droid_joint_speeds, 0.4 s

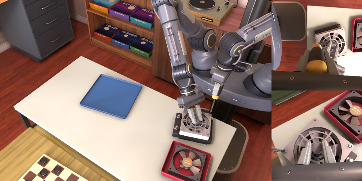R joints 18 33 27 123 -4 7 -56, 439 -57 83, 32 56 -77, 87 -50 0, 24. L joints -62 30 -27 95 -3 70 123, 371 -22 228, 0 0 -100, 100 -8 0, 31. Torso joints 501. Base. Camera 1164 60 963, -60 -36 -72, -51 86 0

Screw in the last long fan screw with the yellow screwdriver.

[0.00, 0.00, 0.00, 0.00, 0.00, 0.00, 0.00, 0.91, -0.08, 0.04, -0.11, 0.04, 0.05, -0.06, 0.50, 0.85, 0.000, 0.000, 0.000, 0.000]
